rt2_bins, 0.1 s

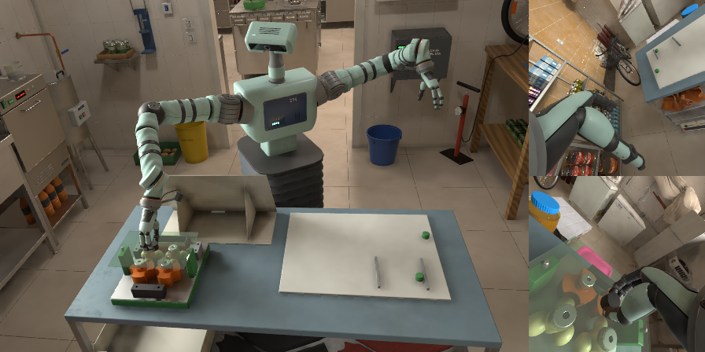R 467 -630 147, 0 -1 -100, 77 -64 1, 19, tips 12 23 104, 20 55 105, 5 54 105. L 360 471 330, 0 0 -100, -100 0 0, 81, tips 13 10 103, 18 -89 104, 3 -89 105. Base. Camera 1573 -611 1003, -81 27 -53, 36 93 -9

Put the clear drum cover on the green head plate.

0 128 128 126 128 128 128 243 128 128 128 128 128 128 128 128 128 128 128 128 128 128 128 0 128 128 128 128 128 128 128 128 128 128 128 128
